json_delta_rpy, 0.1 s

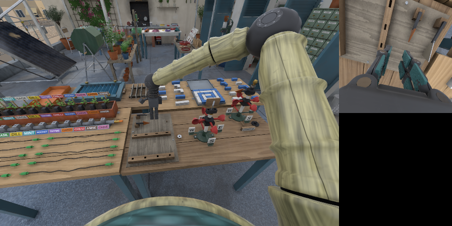R 722 103 140, -2 5 -100, 99 13 -2, 30. Base. Camera 135 0 677, 75 0 -66, 1 -100 0

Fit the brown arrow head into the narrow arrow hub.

{"arm": {"position": {"x": 6.1, "y": 22.5, "z": -11.7}}}
